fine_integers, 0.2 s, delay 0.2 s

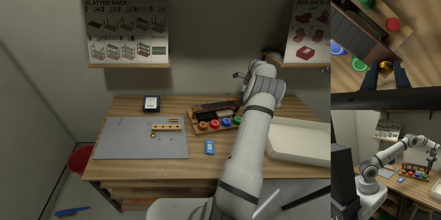R 700 -328 150, 0 0 -100, 84 -55 0, 27. Base. Head 0 44. Camera 6 150 733, 72 0 -69, 0 -100 0
70048,-32815,15039,-27620,-14948,-20,2711,0,0,0,-3,7675

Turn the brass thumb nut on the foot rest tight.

70077,-32817,15020,-31402,-890,-21,2145,1,1,0,-11,7675
